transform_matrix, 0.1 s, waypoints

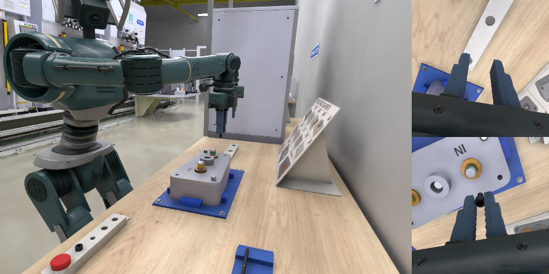R 484 43 171, -1 0 -100, 20 98 0, 12. L 461 288 184, 1 0 -100, 97 26 1, 28. Base. Camera 655 -733 338, -27 93 -24, 96 28 3
right matrix: -0.979 0.203 -0.006 0.484 0.203 0.979 -0.003 0.043 0.005 -0.004 -1.000 0.171; gripper: 0.012
left matrix: -0.259 0.966 0.008 0.461 0.966 0.259 0.002 0.288 -0.001 0.008 -1.000 0.184; gripper: 0.028
base: 0.000 0.000 0.000

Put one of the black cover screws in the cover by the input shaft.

right matrix: -0.982 0.189 -0.001 0.497 0.189 0.982 0.001 0.076 0.001 0.001 -1.000 0.132; gripper: 0.000
left matrix: -0.259 0.966 0.008 0.461 0.966 0.259 0.001 0.288 -0.001 0.008 -1.000 0.185
base: 0.000 -0.001 -0.001
